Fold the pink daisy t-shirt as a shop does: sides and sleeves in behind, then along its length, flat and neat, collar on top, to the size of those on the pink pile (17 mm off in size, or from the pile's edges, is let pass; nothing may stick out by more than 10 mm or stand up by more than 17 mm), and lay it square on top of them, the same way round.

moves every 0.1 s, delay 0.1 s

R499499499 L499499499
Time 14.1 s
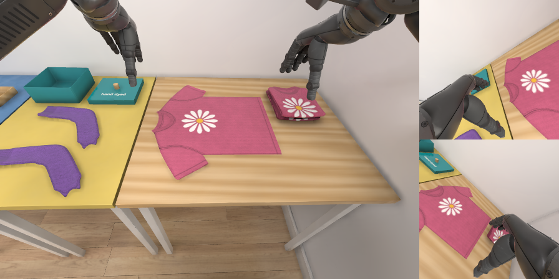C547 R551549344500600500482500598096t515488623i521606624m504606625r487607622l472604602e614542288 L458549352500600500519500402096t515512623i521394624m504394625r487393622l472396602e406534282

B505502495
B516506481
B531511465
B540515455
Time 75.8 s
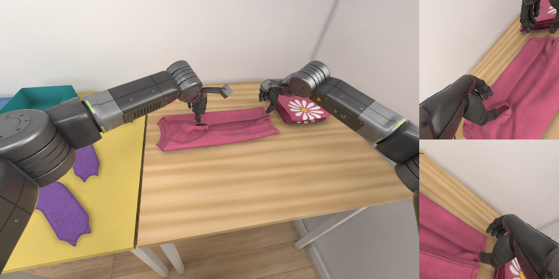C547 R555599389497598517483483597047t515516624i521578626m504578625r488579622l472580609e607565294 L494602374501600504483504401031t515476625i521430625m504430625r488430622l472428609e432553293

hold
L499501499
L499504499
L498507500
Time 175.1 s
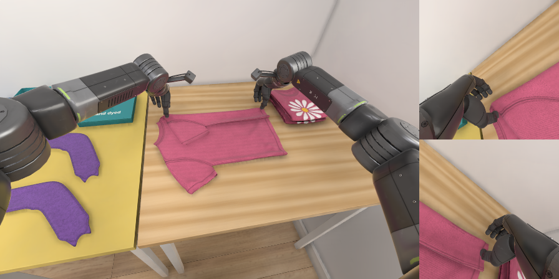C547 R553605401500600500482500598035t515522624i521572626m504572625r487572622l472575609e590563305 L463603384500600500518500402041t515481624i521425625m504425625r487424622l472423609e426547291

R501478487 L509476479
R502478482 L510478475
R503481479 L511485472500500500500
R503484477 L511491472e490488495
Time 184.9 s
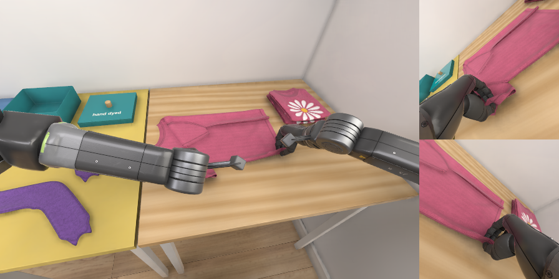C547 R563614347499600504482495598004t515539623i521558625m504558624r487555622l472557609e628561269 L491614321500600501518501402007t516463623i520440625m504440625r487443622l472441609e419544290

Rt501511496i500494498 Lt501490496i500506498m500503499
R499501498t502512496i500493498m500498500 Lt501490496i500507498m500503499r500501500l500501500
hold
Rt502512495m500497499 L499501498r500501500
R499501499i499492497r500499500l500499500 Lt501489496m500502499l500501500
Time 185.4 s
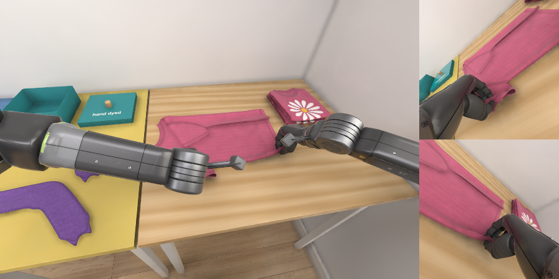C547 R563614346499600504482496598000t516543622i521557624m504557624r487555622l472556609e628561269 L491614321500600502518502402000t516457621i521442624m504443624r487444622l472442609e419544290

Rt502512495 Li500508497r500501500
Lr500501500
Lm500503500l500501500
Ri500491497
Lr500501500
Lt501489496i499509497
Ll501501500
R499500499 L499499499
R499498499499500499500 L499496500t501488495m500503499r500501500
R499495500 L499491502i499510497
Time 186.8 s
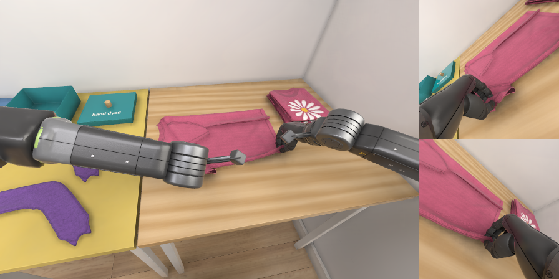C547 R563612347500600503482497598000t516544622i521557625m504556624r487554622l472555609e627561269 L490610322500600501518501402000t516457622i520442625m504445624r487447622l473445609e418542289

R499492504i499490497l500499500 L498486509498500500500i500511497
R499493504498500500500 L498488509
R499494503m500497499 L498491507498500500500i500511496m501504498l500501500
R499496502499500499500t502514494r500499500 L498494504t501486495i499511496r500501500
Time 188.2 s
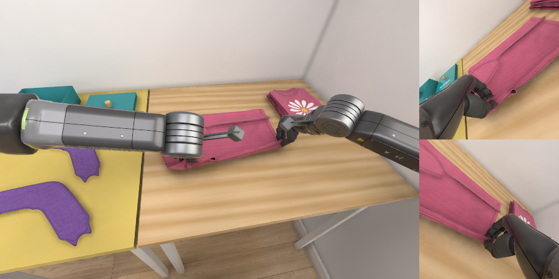C547 R563608350501600500482501598000t515543622i520557625m504555624r487552622l472554609e626561273 L489602328500600498518498402000t516457623i520442626m504445625r487450622l473448609e417538288

R498494503 L497490507i500513495m500505498
R498494503499500500500 L497491508499500499500e500494499
R499494504498500500500 L497490508l500501500
R499494505 L498490509m501505498
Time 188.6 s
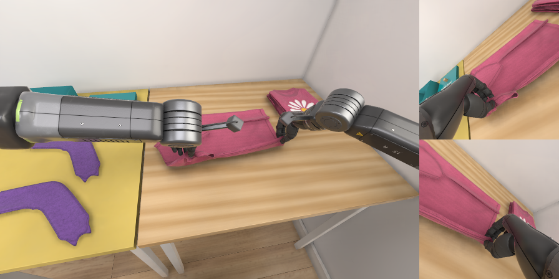C547 R563606351501600498482502598000t515543622i520557625m504555624r487552622l472554609e625561274 L489599331501600497518497402000t516457623i522442626m504445625r487450622l473448609e416537288

R499494505499499500500 L498490510499500500500
R498494505498500500500 L498491510498500500500
R498494506497500499500 L497492511498500499500
R498494506497500499500 L497493512498500499500
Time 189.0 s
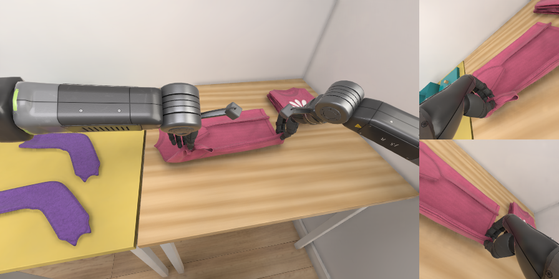C547 R562604354501600495482505598000t515543622i520557625m504555624r487552622l472554609e623561276 L488596335501600495518495402000t516457623i522442626m504445625r487450622l473448609e417535287

R498494507497500499500 L496493513498499499500
R498495507497500500500 L496493513497500500500
R498495508497500499500 L497493514497500500500
R499496508496500499500 L497494515497500499500
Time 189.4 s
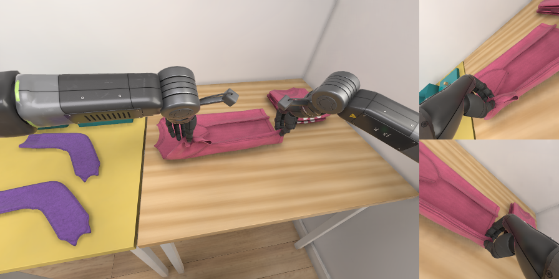C547 R562603356501600491482510598000t515543622i520557625m504555624r487552622l472554609e621561280 L487593340502600491518491402000t516457623i522442626m504445625r487450622l473448609e417535287

R498496508496500499500 L497495515497500499500
R498497508495500499500 L496497515496500499500
R497498508496500499500 L496499515496500499500
R497499509496500499500 L496501516496500499500e508503503
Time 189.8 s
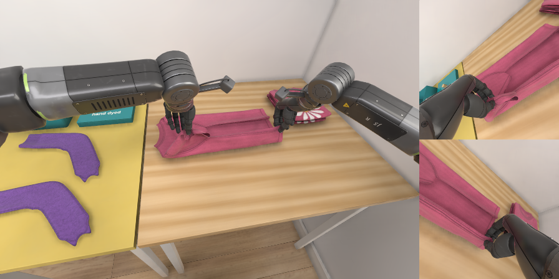C547 R561602360503599484482516597000t515543622i520557625m504555624r487552622l472554609e617561284 L486592346503599486518486403000t516457623i522443626m504445625r487450622l473448609e419536288

R498501510496500499500 L496503516497500499500e510503504
R498502510496500499500 L496505516497500499500
R498503510496500499500 L496507516496500499500
R498503509497500499500 L496508515496500499500
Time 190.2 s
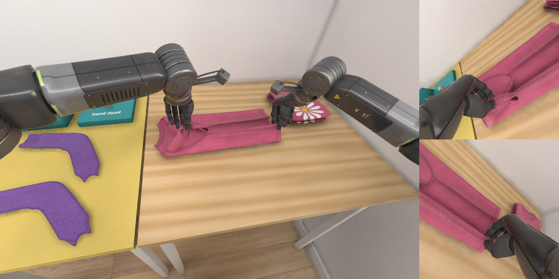C547 R561603364504598479482521596000t515543622i520557625m504555624r487552622l472554609e613561289 L485594352504598481518481404000t516457623i522443626m504445625r487450622l473448609e422537289

R498503509497500499500 L497508515496500500500
R498503507497500499500 L497508513497500500500
R498503506496500499500 L498507512497500499500
R498504505496500499500 L497507511498500499500
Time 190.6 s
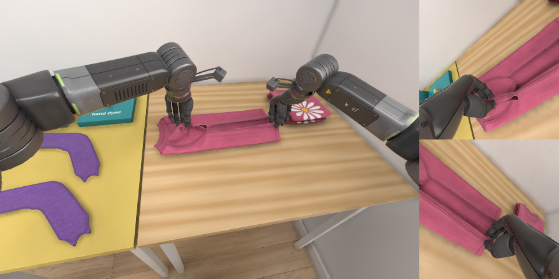C547 R560604367505597474483526595000t515543622i520557625m504555624r487552622l472554609e609562293 L484597358505597476518475405000t516457623i522443626m504446625r487450622l473448609e427541291

R498504505497500499500 L497508509498500499500
R498504505497500500500 L497508508498500500500
R499503504498500500500 L497508508497500500500
R499503503498500500500 L498508507
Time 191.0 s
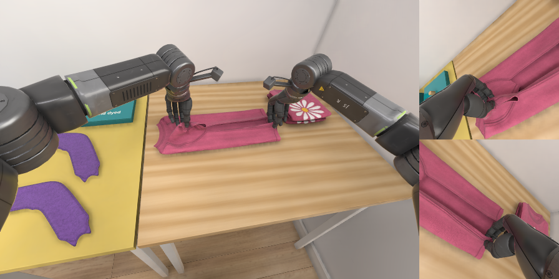C547 R560606369505595469483531594000t515543622i520557625m504555624r487552622l472554609e606562296 L483601362505596472517472406000t516457623i522443626m504446625r487450622l473448609e431544292

R499503503498500499500 L498508507498500499500
R498503503497500499500 L498507506498500499500
R498503502 L498507505
R499503501498500499500 L498507504499500500500
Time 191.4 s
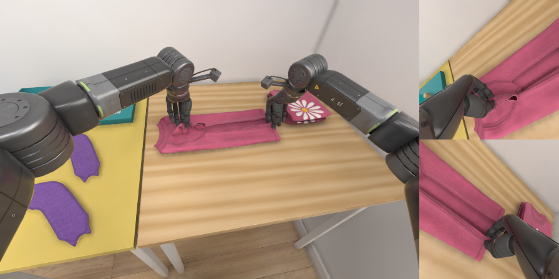C547 R560608371506594466483534592000t515543622i520557625m504555624r487552622l472554609e603562297 L482604365506595469517468407000t516457623i522443626m504446625r487450622l473448609e435547293

R499503501 L499506503499500500500
R499503501498500500500 L499505503
R499502501498500500500 L499505503499500499500
R499502500 L499504502
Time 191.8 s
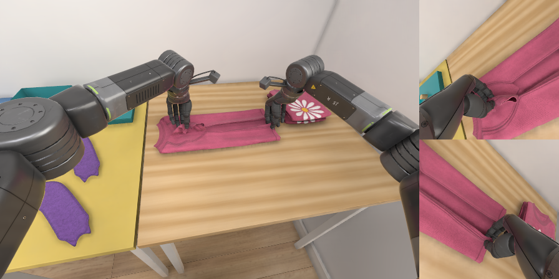C547 R560610371506593464483537592000t515543622i520557625m504555624r487552622l472554609e601563299 L482607367506594467517467407000t516457623i522443626m504446625r487450622l473448609e438549293

R499500499 L499502500499500500500
hold
hold
hold
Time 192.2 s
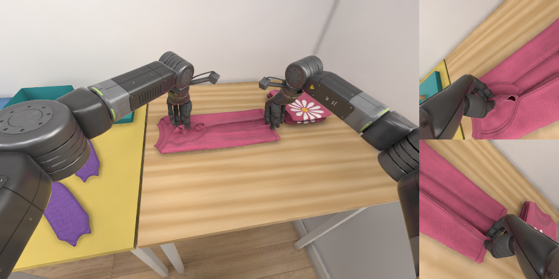C547 R560610371507593463483537591000t515543622i520557625m504555624r487552622l472554609e600563299 L482608367506594466517466408000t516457623i522443626m504446625r487450622l473448609e440550293

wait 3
R499499500 L499499499
R499499501 L498500500
R499499502 L498502501
R499499502 L498502502
R499500501 L499502502
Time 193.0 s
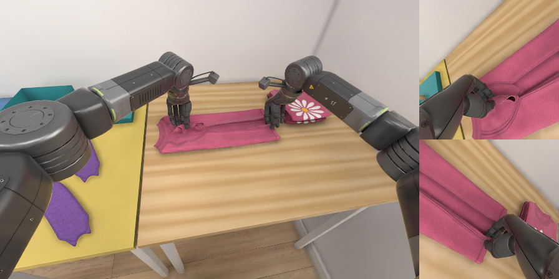C547 R559611372507593463483537591000t515543622i520557625m504555624r487552622l472554609e600563300 L482608368506594466517466408000t516457623i522443626m504446625r487450622l473448609e440550294

R499500501500501500500 L499501501m500505498
Rt501508497i500493498m500499499r500502500l500503500 Lt500491496i499508497m500502499r500497500l499497500
Rt500498500i500499499m500503500r500506500l500506500 Lt499502500i499501499m500497500r500492500l500495500
Rt500491502i500503500m500505501r500508500l500507500 Lt499510501i499496499m500493500r500489500l500491500
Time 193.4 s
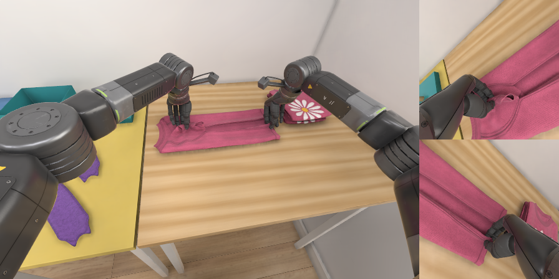C547 R559611373506593463484537591000t515543622i521557625m504555624r487552622l472554609e599563300 L482609369506594466517466408000t516457623i522443626m504446625r487449622l472448609e442551294

Rt500489502i500504500m500505501r500507500l500507500 Lt499511502m500493501l501493500
Lt499510501i500496500m500495500r500495500l500493500
Rt500496500m500501500 Lt500504500
Rt500499500 Lt500501500
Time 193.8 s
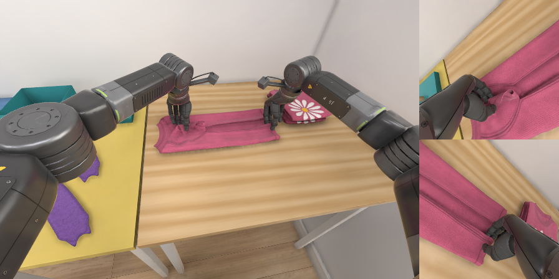C547 R559611373506593463484537591012t515534624i521560625m504561625r487561622l472563609e599563300 L482609369506594466517466408014t515467624i521439625m504438625r487439622l473439609e442551294

Rt500498500i500502500m500502500r500503500l500503500 Lt500502500i500497500m500498500r500497500l500496500
Rt500495500i500505500m500505500r500505500l500505500 Lt500507500i500493500m500493500r500493500l500492500
hold
hold
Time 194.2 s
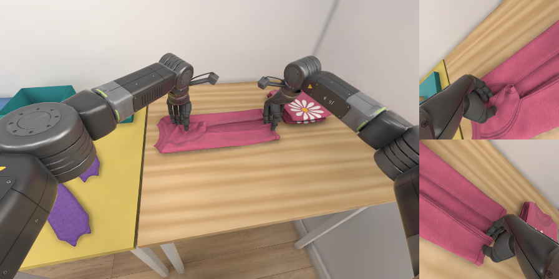C547 R559611373506593463484537591017t515531624i521563625m504563625r487564622l472566609e599563300 L482609369506594466517466408020t515471624i521435625m504435625r487435622l472433609e442551294

hold
hold
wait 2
R499493499502500500500 L499494499502500500500
R499488500503499500500 L499489499504500500500
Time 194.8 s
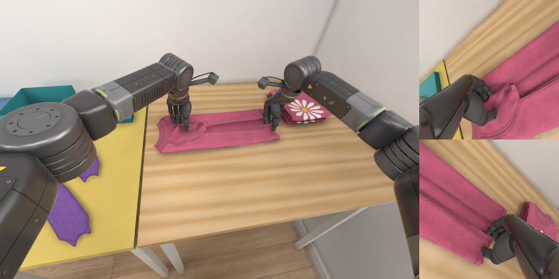C547 R559611373506593463484537591023t515528624i521566625m504566625r487566622l472568609e599563300 L482609369506594466517466408029t515475624i521431625m504431625r487431622l472429609e442551294

R499482502505499500500 L499485499505500501500
R498481502507500500500 L499484499506500501500
R498481503508500501500 L499485498508500502500
R498481504509500502500 L499486497510500502500
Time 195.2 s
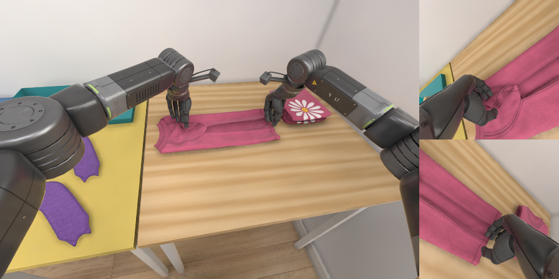C547 R559605374506595470483531594023t515528624i521566625m504566625r487566622l472568609e600562299 L482605369505596473517473405029t515475624i521431625m504431625r487431622l472429609e438548293

R497481506510500502500 L500487495511500502500
R497482505511500502500 L500488494511500501500
R496485506511500502500 L500490493511500501500
R497487505510500502500 L500492493511500502500
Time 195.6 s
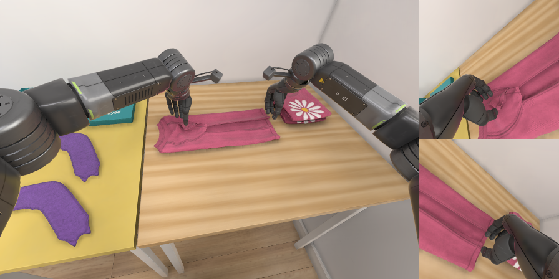C547 R558599377504598483482517597023t515528624i521566625m504566625r487566622l472568609e604560297 L482600369503599487518487402029t515475624i521431625m504431625r487431622l472429609e431545292

R496490505509500501500 L501496493509500502500
R496491504507500501500 L501498494508500501500
R497494502505500501500 L500498496505500501500
hold
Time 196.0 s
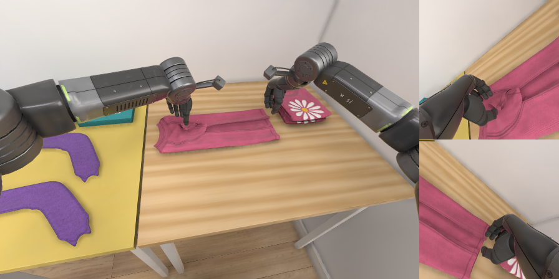C547 R557596380502600494482506598023t515528624i521566625m504566625r487566622l472568609e606560296 L482599367501600500518499402029t515475624i521431625m504431625r487431622l472429609e426543291

hold
hold
hold
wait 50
L498500496508500501500t500502500i500498500m500498500r500498500l500498500
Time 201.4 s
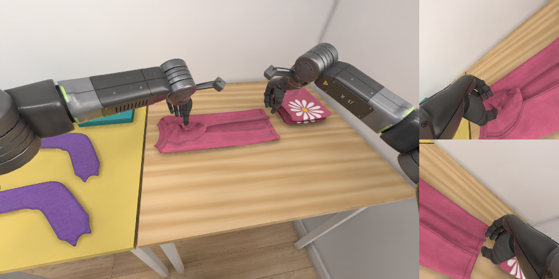C547 R557595380501600495482505598023t515528624i521566625m504566625r487566622l472568609e606560295 L482599367500600500518500402029t515475624i521431625m504431625r487431622l472429609e425543291

L497501493515500502500
L496502491519500503500
L497503492519500503500
L497504494517500503500
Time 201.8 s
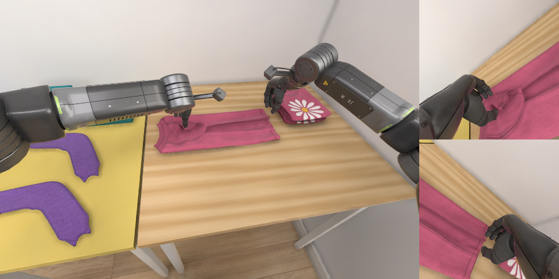C547 R557595380501600495482505598023t515528624i521566625m504566625r487566622l472568609e606560295 L481599366497599516518516403032t515477624i521430625m504429625r487429622l472427609e421543290

L498505494515500503500
L498505495512500502500
L498506495510500501500
L498505497507500501500
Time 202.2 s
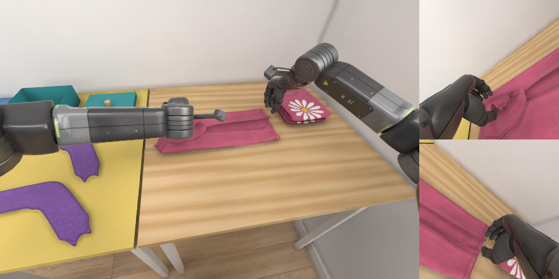C547 R557595380501600495482505598023t515528624i521566625m504566625r487566622l472568609e606560295 L481601365494593536517536408033t515477624i521430625m504429625r487429622l472427609e419546289

L498505498
L499507499
L499508500501500500500
L499509500
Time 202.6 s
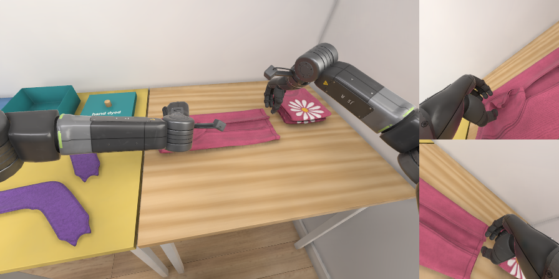C547 R557595380501600495482505598023t515528624i521566625m504566625r487566622l472568609e606560295 L480604364493591541516542411033t515477624i521430625m504429625r487429622l472427609e418548289

L499509501
L499508501
L499505501
L499501502
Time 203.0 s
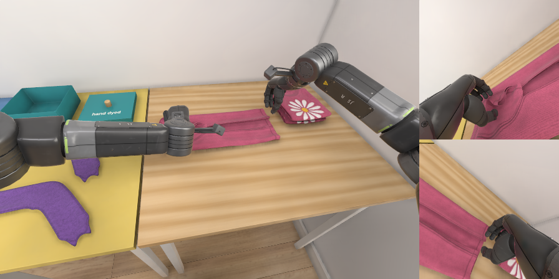C547 R557595380501600495482505598023t515528624i521566625m504566625r487566622l472568609e606560295 L480608365493590542516543411033t515477624i521430625m504429625r487429622l472427609e419551289

L499499504
L499499505
L498499506e504498501
L498498507
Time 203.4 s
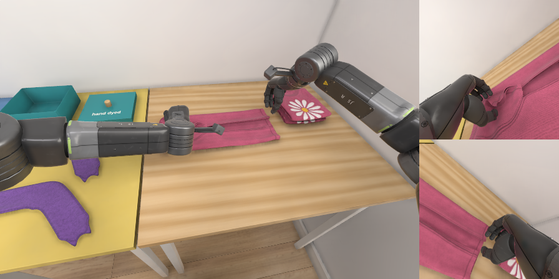C547 R557595380501600495482505598023t515528624i521566625m504566625r487566622l472568609e606560295 L480608367493590542516543411033t515477624i521430625m504429625r487429622l472427609e419552290

L498497508
L498498508
L498498508
L499498507
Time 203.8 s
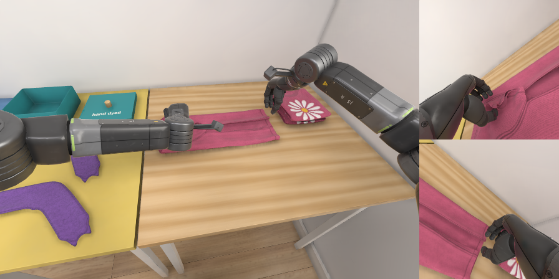C547 R557596380501600495482505598023t515528624i521566625m504566625r487566622l472568609e606561296 L479608370493590542516543411033t515477624i521430625m504429625r487429622l472427609e420551290

L499497506
L498496505
L498495506
L498495506
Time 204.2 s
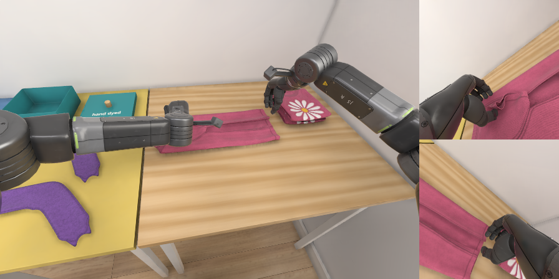C547 R557596380501600495482505598023t515528624i521566625m504566625r487566622l472568609e606561295 L479608373493591542516543411033t515477624i521430625m504429625r487429622l472427609e421552290

L498495506
L498495506
L499495506
L499496507
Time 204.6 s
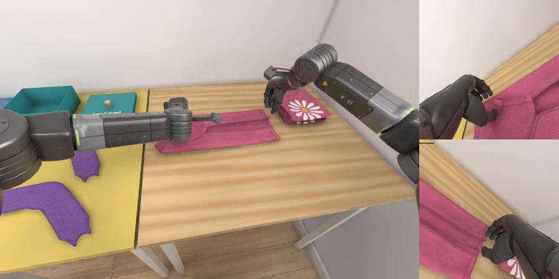C547 R557596380501600495482505598023t515528624i521566625m504566625r487566622l472568609e606561295 L478607376493591542516542411033t515477624i521430625m504429625r487429622l472427609e422551290

L498498507
L498499508
L497500508e506499502
L497500509
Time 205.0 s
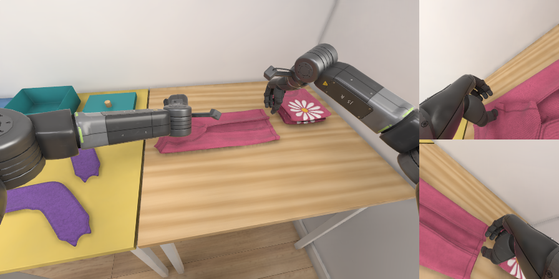C547 R557596380501600495482505598023t515528624i521566625m504566625r487566622l472568609e606560295 L478606379493590542516543411033t515477624i521430625m504429625r487429622l472427609e423552291

L497500509
L498500509
L498500508
L498500507
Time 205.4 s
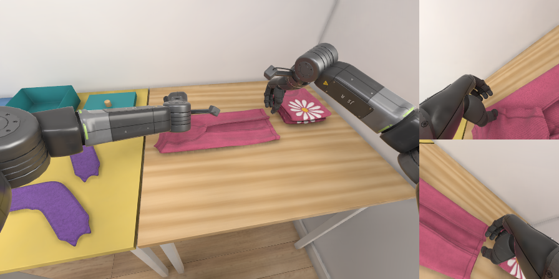C547 R557595380501600495482505598023t515528624i521566625m504566625r487566622l472568609e606560295 L477606383493591542516542411033t515477624i521430625m504429625r487429622l472427609e425551291

L498499507
L498497506
L498495505
L498492504
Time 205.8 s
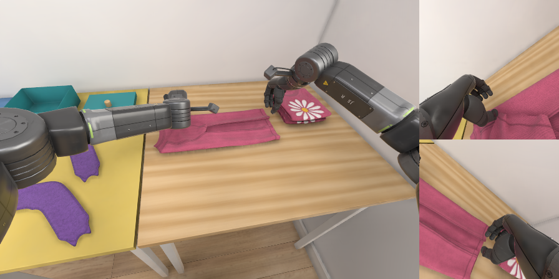C547 R557595380501600495482505598023t515528624i521566625m504566625r487566622l472568609e606560295 L477606386493591542516543411033t515477624i521430625m504429625r487429622l472427609e427552292

L498488504
L498485503
L499486502
L499490501
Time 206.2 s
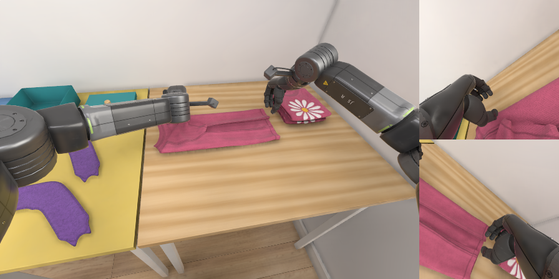C547 R557595380501600495482505598023t515528624i521566625m504566625r487566622l472568609e606560295 L476603388493590542516543411033t515477624i521430625m504429625r487429622l472427609e427551292

hold
hold
hold
R499499499 L498499498
R497499499 L496499498 B501500498
